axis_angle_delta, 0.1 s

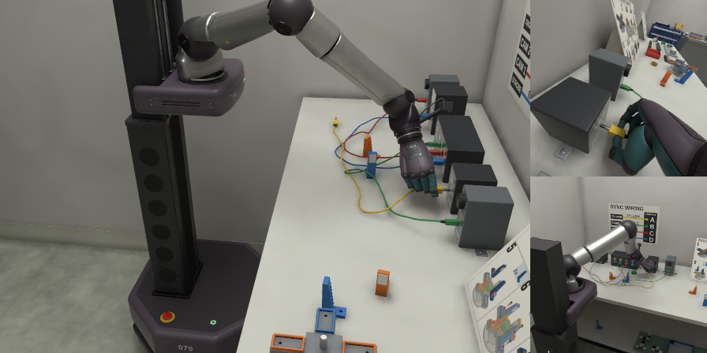R 687 -232 36, 40 1 -92, 2 -100 0, 4, tips 18 33 107, 18 58 108, 7 45 63, -10 42 56, -22 41 51. Base. Camera 478 -1340 718, -16 85 -51, 99 17 -3

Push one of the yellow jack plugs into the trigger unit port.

position: 1.5 0.2 0.1; rotation: -0.05 -0.94 0.33 0.2; gripper: 0.0; thumb: 0.2 1.8 -1.0; index: 0.4 -1.7 -1.2; middle: 0.0 0.0 0.0; ring: 0.0 0.0 0.0; little: 0.0 0.0 0.0
base: 0.0 0.0 0.0
